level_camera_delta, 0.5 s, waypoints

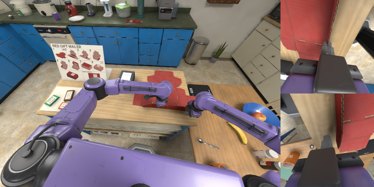R 325 615 246, 1 100 7, 10 -7 99, 0. L 125 595 305, 1 100 8, -11 8 -99, 3. Base. Head 10 56. Camera 655, 0 83 56, 100 0 0

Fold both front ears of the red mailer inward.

R508497544501500499539 L500503501500500500498 B500500500
